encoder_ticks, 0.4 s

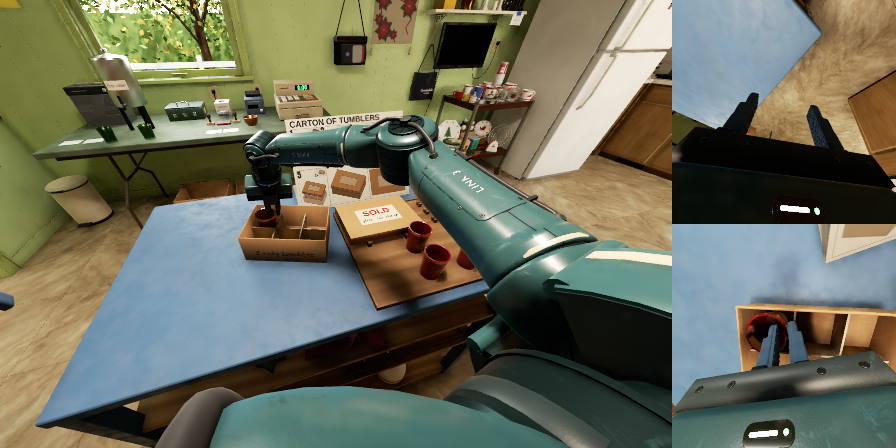R joints 96 14 -108 57 -87 68 58, 649 -113 84, 27 -1 -96, -25 -97 -6, 13. L joints 103 72 -88 114 -91 90 -123, 445 328 197, 27 0 -96, -24 97 -7, 68. Torso joints 336. Base. Head -27 40. Camera 105 -39 473, 68 -35 -65, -45 -89 0
3140,2209,814,2692,1059,2822,2711,13,3217,2864,1046,3350,1014,3067,653,68,336,0,0,2048,1741,2505

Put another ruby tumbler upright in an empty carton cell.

3220,2316,808,2827,1096,2865,2733,13,3216,2864,1046,3351,1012,3066,654,68,337,0,0,2048,1742,2505
